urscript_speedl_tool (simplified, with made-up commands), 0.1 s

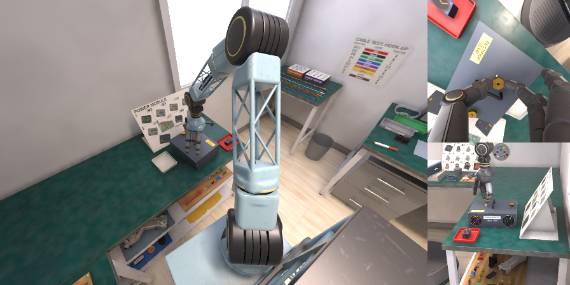R -97 721 706, -2 100 -6, -24 -6 -97, 21, tips 0 -24 175, 30 95 176, 0 20 178, -30 98 176. Camera 862, 0 73 69, 100 0 0

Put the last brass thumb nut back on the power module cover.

speedl(in_tool([0.001, 0.001, 0.036, 0.00, 0.00, 0.00]), a=5)
rq_move(244)
set_thumb([0.000, 0.000, 0.000])
set_index([0.000, 0.000, 0.000])
set_middle([0.000, 0.000, 0.000])
set_ring([0.000, 0.000, 0.000])
